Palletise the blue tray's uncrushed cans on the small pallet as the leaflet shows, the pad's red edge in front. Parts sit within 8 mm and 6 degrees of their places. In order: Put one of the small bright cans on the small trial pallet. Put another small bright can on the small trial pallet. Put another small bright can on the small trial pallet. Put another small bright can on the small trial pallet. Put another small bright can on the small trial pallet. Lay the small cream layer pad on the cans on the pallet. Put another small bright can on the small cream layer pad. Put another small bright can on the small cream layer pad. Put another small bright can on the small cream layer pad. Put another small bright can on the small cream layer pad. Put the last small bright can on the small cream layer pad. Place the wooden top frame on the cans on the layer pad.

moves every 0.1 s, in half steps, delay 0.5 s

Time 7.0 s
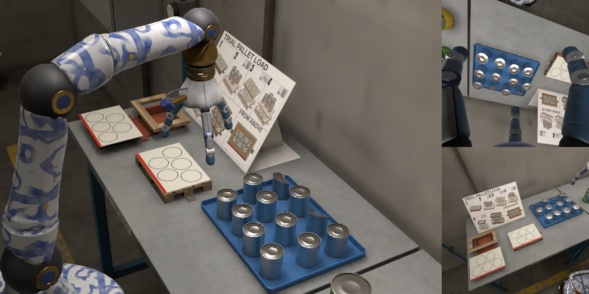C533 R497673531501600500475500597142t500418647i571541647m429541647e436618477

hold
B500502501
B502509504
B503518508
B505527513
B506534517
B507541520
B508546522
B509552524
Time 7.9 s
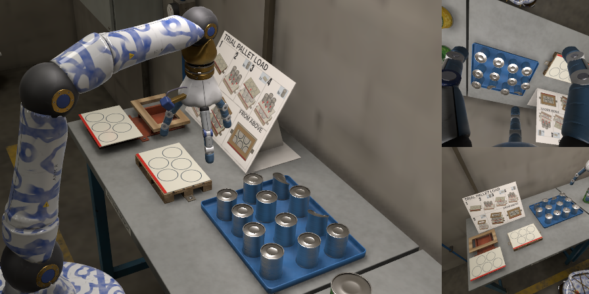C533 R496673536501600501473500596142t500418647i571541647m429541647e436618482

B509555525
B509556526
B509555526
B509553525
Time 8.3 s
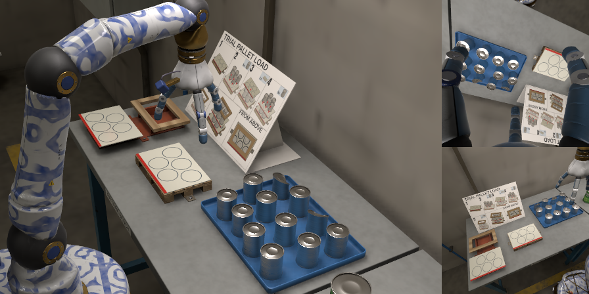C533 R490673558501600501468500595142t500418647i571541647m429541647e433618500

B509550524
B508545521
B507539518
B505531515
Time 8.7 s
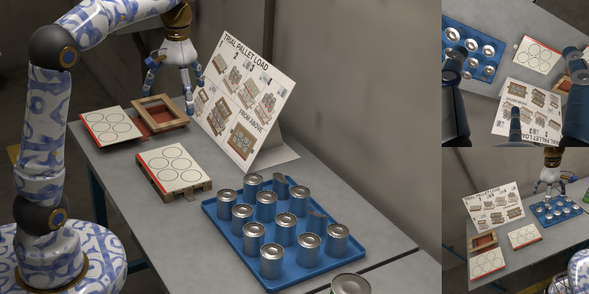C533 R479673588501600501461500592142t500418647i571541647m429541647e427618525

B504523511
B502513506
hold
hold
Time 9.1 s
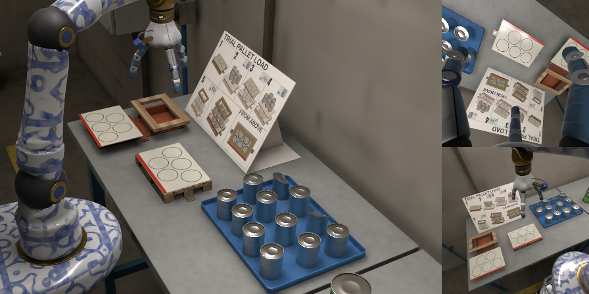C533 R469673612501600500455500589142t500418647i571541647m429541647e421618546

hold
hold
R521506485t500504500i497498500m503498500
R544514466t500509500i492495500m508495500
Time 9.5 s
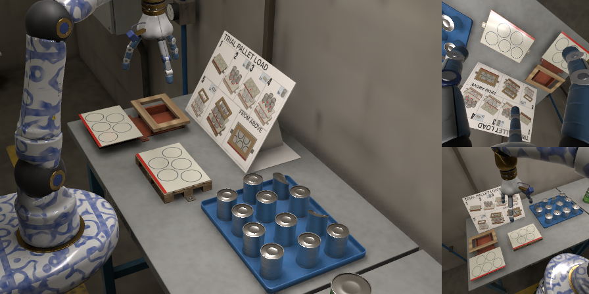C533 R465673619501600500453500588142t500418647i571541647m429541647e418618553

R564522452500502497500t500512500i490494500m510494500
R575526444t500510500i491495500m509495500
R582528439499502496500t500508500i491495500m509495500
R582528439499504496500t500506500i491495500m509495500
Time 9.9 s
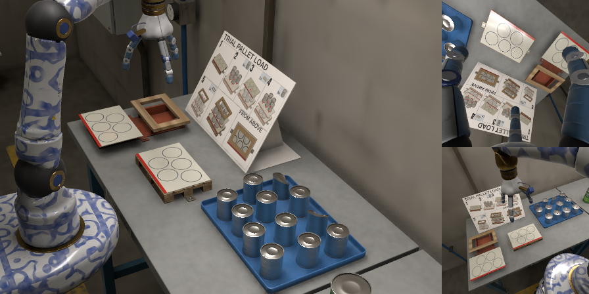C533 R467674618501600500453500589142t500419647i570540647m430540647e418618553

R580528440501504494500t500505500i491495500m509495500
R582528439501504494500t500506500i491495500m509495500
R582528439501504494500t500507500i491495500m509495500
R582528439500504493500t500507500i490495500m510495500
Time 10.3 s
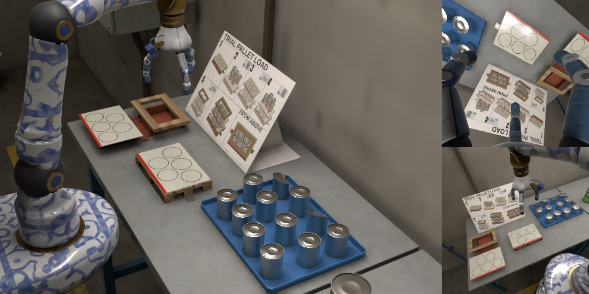C533 R482679607502600501454500589120t500432647i559534647m441534647e421618551

R582528439500504493500t500508500i490495500m510495500
R583528441500504493500t500508500i491495500m509495500
R581528442500504493500t500508500i496497500m504497500
R582528439500504493500t500508500i497498500m503498500
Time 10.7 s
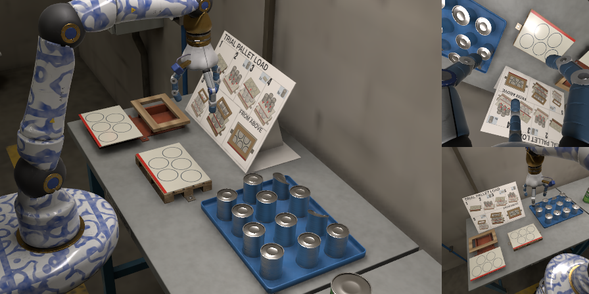C533 R500685594505600501457501590098t500440647i548528647m452528647e427620551

R582526439501504494500t500505500
R585528439501504494500t500507498i488493497m512493497
R583528441501504492500t500502500i499499500m501499500
R581528442501504492500t500505499i496497499m504497499
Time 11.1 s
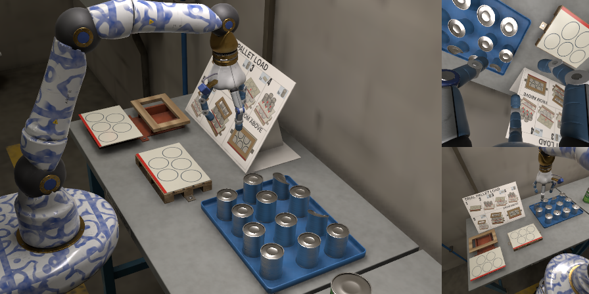C533 R517691581509600501460503591077t500449647i538522647m462522647e436623552

R582528439500504493500t500501501i505503501m495503501
R583528441500504493500
R583528441500504493500e562548490
R583528441500504493500
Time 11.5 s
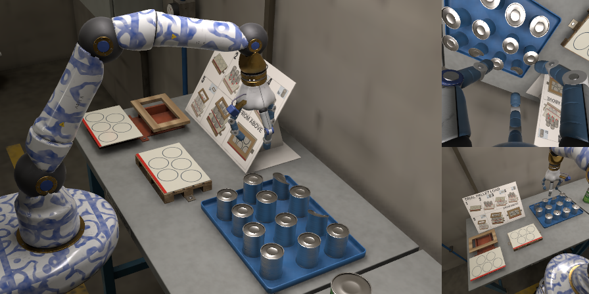C533 R535697568513599501462504592061t500457646i531518646m469518646e447628551

R583530441500504493500
R583534441
R578542444501502494500
R573554450503502493500
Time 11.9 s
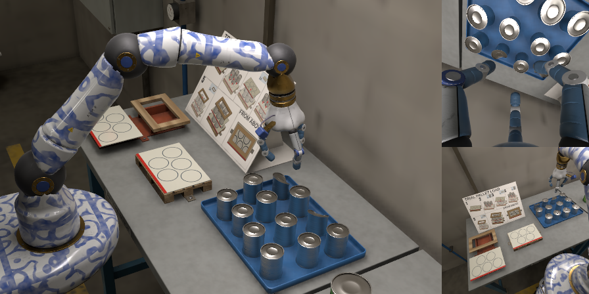C533 R553703555516599501465505593067t500458647i536521647m464521647e461638549

R560568460501504494500
R543576471501502494500
R525572487
R509558496500502497500
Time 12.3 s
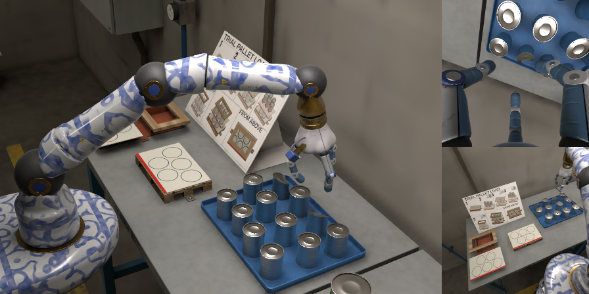C533 R569710542519598500467506594068t500458647i536521647m464521647e476654543

R501532502
R500512503
hold
R500498500
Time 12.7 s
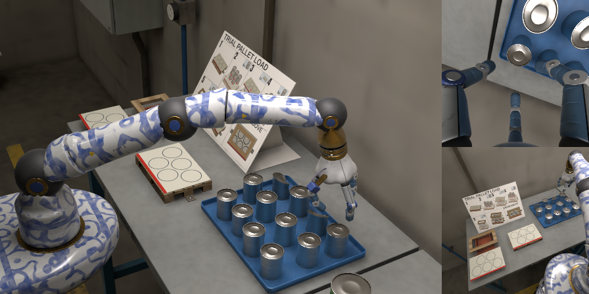C533 R579726535522598500468507595068t500458647i536521647m464521647e484668538

hold
hold
hold
hold
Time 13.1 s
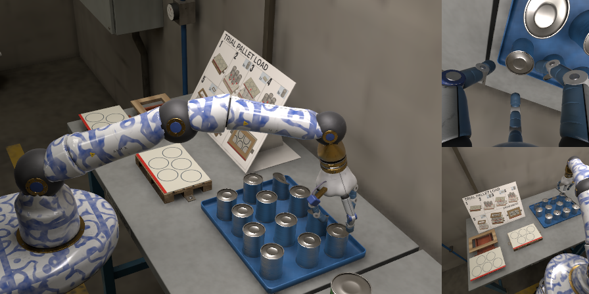C533 R579730535522597500469507595068t500458647i536521647m464521647e484668538

R500498500
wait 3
R497516500
R494534499
R494542499
R497542500
R500540500
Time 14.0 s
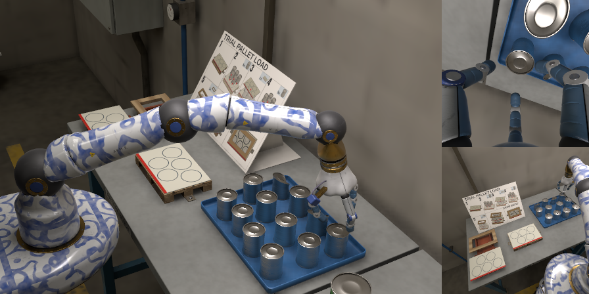C533 R579730535522597500469507595068t500458647i536521647m464521647e484667538

R500536500
R500522500
hold
hold
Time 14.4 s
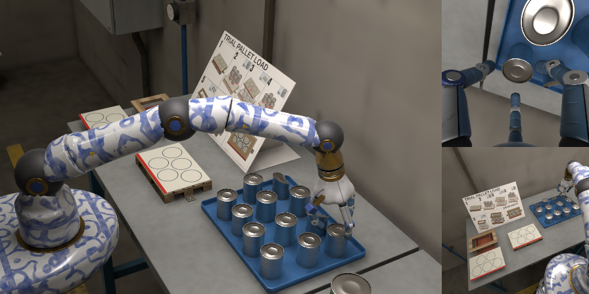C533 R579738535522597500469507595068t500458647i536521647m464521647e484667539

hold
Rt500506500i495497500m505497500
Rt500511500i491495500m509495500
Rt500509498i489494498m511494498
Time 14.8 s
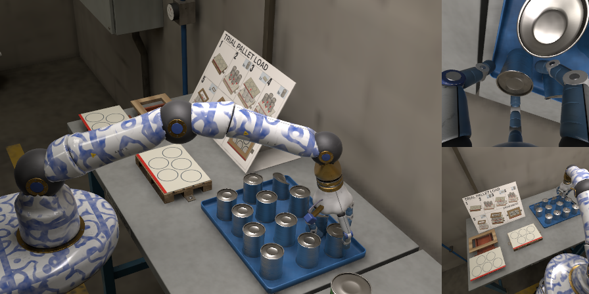C533 R579743535522597500469507595068t500458647i536521647m464521647e484669539

Rt500502500i499499500m501499500
Rt500505499i495497499m504497499
Rt500516496i482490494m518490494
Rt500527489i468482484m531482484
Rt500531486i463479478m536479478
R500484500t500527488i467481482m532481482
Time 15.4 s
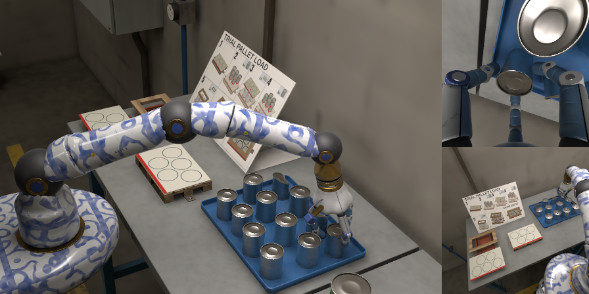C533 R579743535522597500469507595053t500466646i530517647m470517646e484669539

R500456500t500523490i471482485m529483485
R497428502t500521492i473483487m527484487
R493410505t500520492i474484487m525485488
R483410514t500520493i475485488
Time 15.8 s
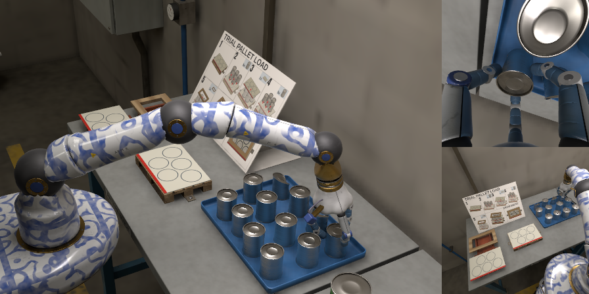C533 R579743535522597500469507595049t500468646i529517646m472517646e484669539

R465428530t500519493m524485489
R444452552i475485489m524486489e449420542
R427474567i476486489e434414552
R418490574
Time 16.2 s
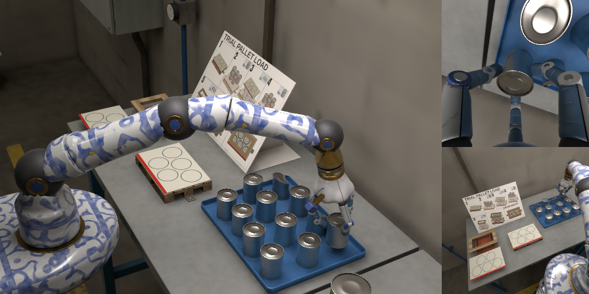C533 R578729536523597500469507595049t500468646i529517646m472517646e483665539

R414498576t500519493m523486490
R414502576
R417504577
R417504577
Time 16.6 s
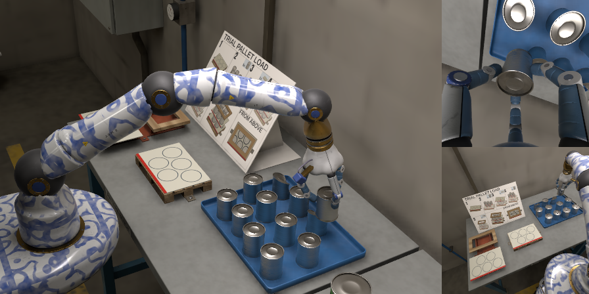C533 R568719546523597500469507595050t500468646i529517646m472517646e472649546

R416502578t500518493
R414502576
R416502575
R417504577
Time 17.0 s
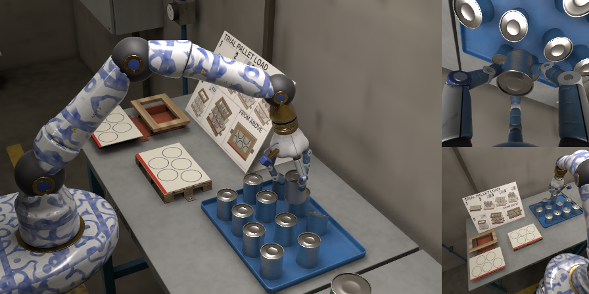C533 R550719562523597500469507595050t500468646i529517646m472517646e457636554

R416504578
R416504578e451486521
R417502577
R417502577498500501500
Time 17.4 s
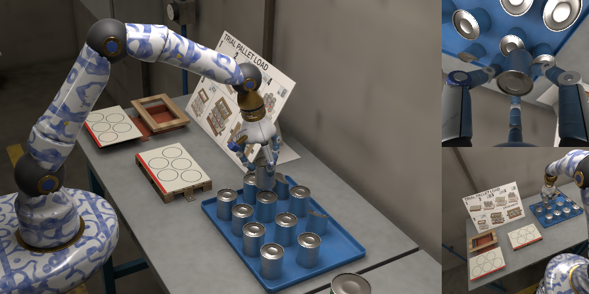C533 R532720578523597501469507595050t500468646i529517646m472517646e445629558

R419504575
R417504577
R417504577
R416504575
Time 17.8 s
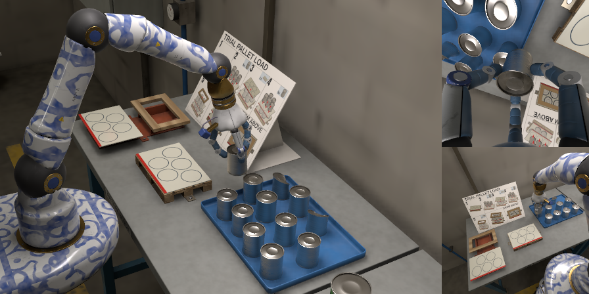C533 R514721595523597501469507595050t500468646i529517646m472517646e434625562

R416504575
R417506577
R422512573
R433522561
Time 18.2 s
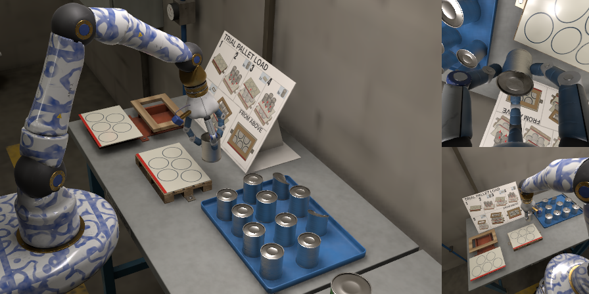C533 R496722611523597500469507595050t500468646i529517646m472517646e426624565

R453532541e484514533
R475530523
R490516510
hold
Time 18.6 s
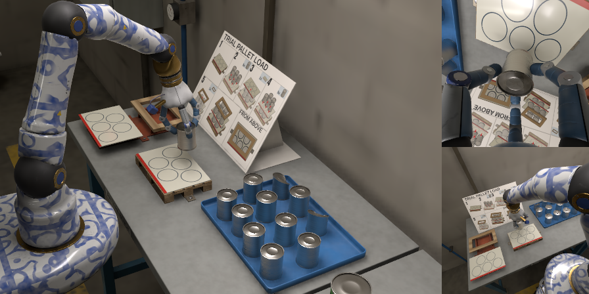C533 R479724627523597500469507595050t500468646i529517646m472517646e421625570

hold
hold
R498512501
R498526501
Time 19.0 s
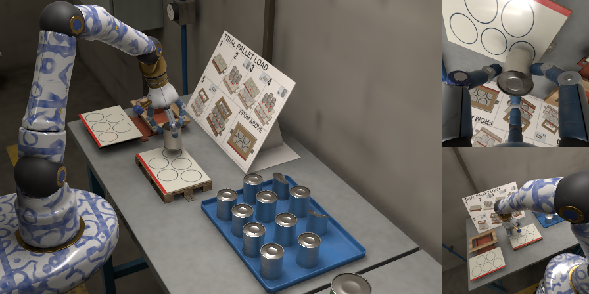C533 R472730633522597500469507595050t500468646i529517646m472517646e419627575

R498528501
R499520498
R499508498
R500502500
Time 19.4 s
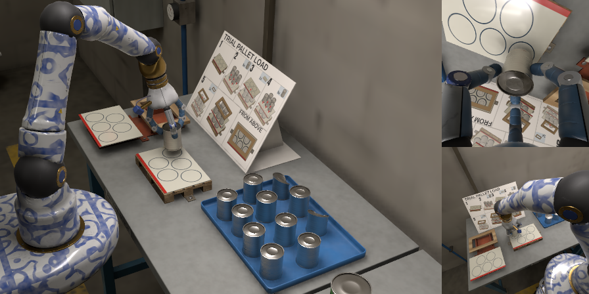C533 R472731633522597500469507595050t500468646i529517646m472517646e419627576

Rt500520493i475485488m524487489
hold
Rt500515495i481488492m519490492
Rt500505498i493496498m507496498
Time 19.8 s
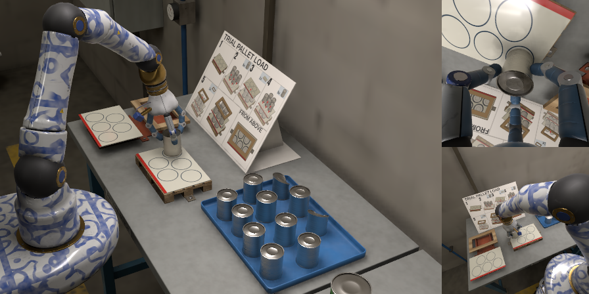C533 R472735633522597500469507595050t500468646i529517646m472516646e419629578

Rt500499500i501500500m499500500
Rt500499500i501501500
Rt500499500i501501500m499501500
Rt500498500i502501500m499501500
Rt500496500i504502500m497503500
Rt500495500m496503500
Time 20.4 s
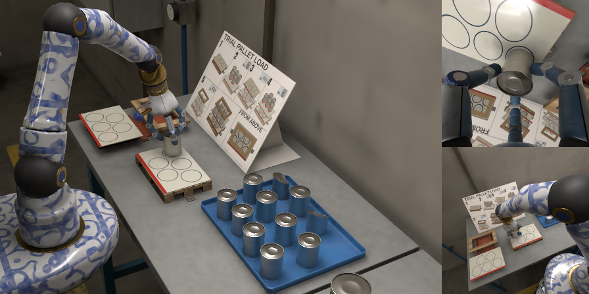C533 R472735633522598500469507595052t500466646i529517646m471516646e420629578

Rt500497500m497502500
hold
R500496500
R500472500
R502444499
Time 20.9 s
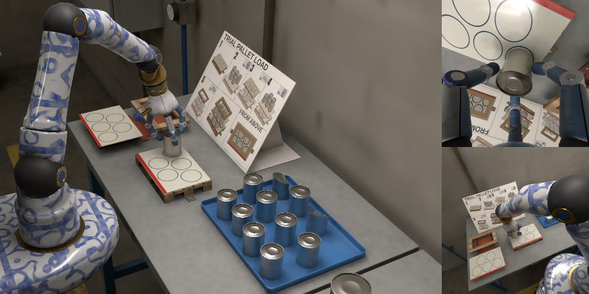C533 R472736633522598500469507595059t500463646i533519646m468518646e419629578

R508432494
R520436486500502500500
R539456475500506503500
R558476461501510504500
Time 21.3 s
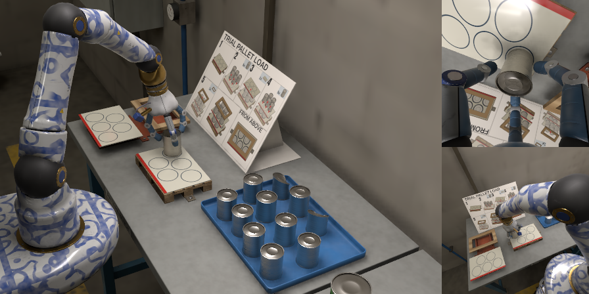C533 R472735633522598500469507595063t500460646i534520646m466520646e419628577

R577492450501512504500
R586502441502512506500
R590508440502514506500
R590510440502516506500
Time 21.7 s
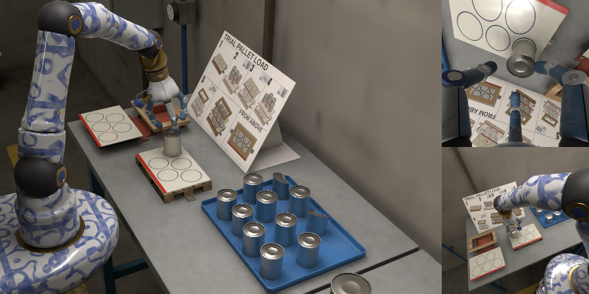C533 R475721631522598501470506595063t500460646i534520646m466520646e419625570

R588512441500518507500
R589512439501518509500
R592512439503518508500e555528505
R590510440502520506500
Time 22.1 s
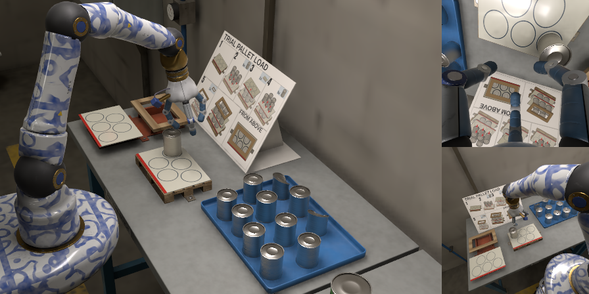C533 R491720620518598500478504598063t500460646i534520646m466520646e427626569

R588510441502520506500
R589512439502518506500
R589512439502516506500
R590512440503516505500
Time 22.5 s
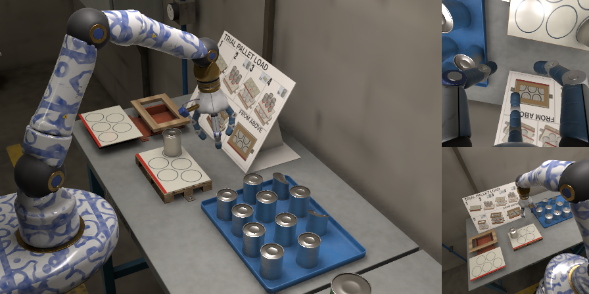C533 R510723607512599499491503600063t500460646i534520646m466520646e439631570

R590512440503516505500
R589514439501514504500
R586516441502512503500
R582520446502510503500
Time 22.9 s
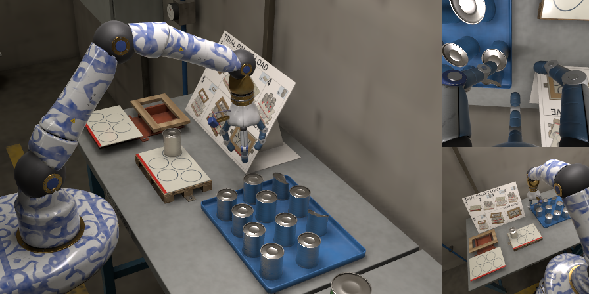C533 R529725595506600498504501600063t500460646i534520646m466520646e454640569

R566526455501508502500
R545532470
R521520485
hold
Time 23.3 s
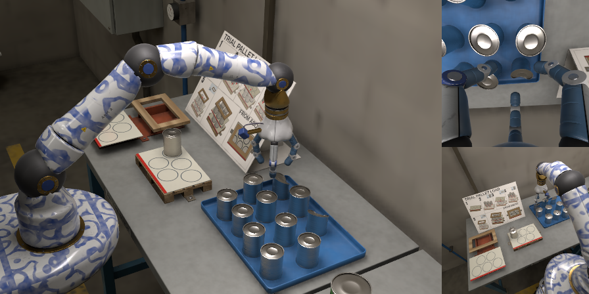C533 R547728582501600499515501599063t500460646i534520646m466520646e470654564

hold
hold
hold
R501516502t500498500i502501500m498501500
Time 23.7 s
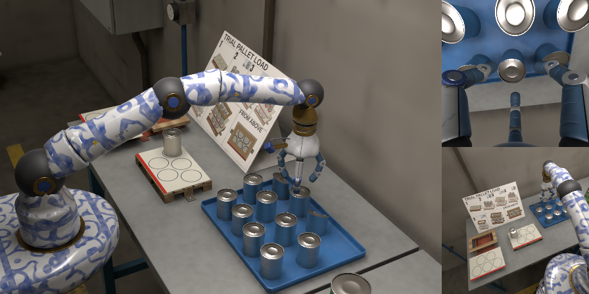C533 R559733574499600500520500598063t500460646i534520646m466520646e480668559

R502532503
R502540503t500498500
R501534502
R500520500
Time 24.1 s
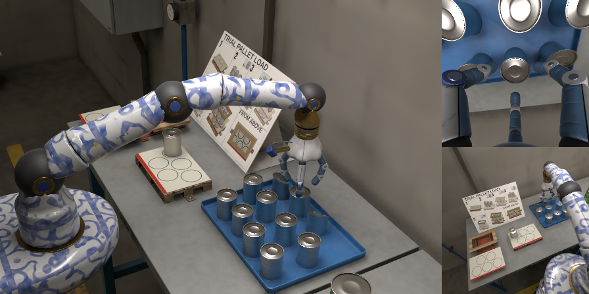C533 R560734573500600500520500598063t500460646i534520646m466520646e480667559

hold
hold
hold
Rt500505500i496497500m504497500
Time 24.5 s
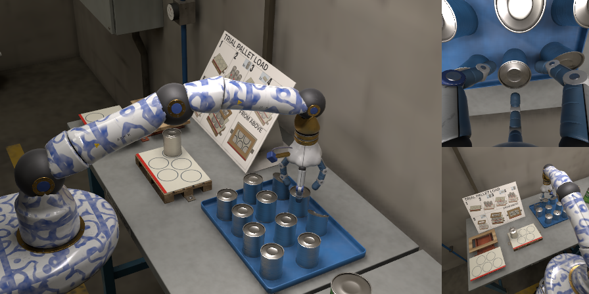C533 R560740574500600500520500598067t500459646i536521646m464521646e481670559

Rt500510500i491495500m509495500
Rt500508499i490495498m510495498
Rt500501500i499500500m501500500
Rt500502500i498498500m502499500
Rt500515496i482489494m517490494
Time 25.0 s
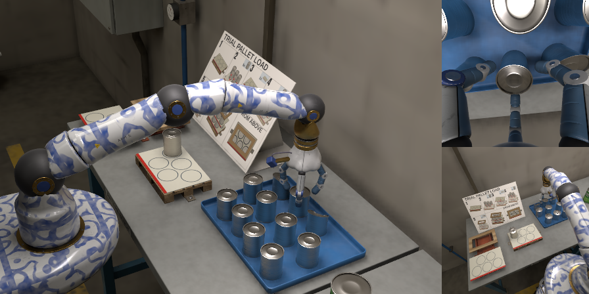C533 R560742574500600500519500598067t500459646i536521646m464521646e481670559

Rt500527490i468481484m532481484
Rt500532485i462478477m537478477
R499484498t500528487i466480480m534481480
R500456500t500525489i469482483m531483483
R498428501t500523490i471483485m528484485
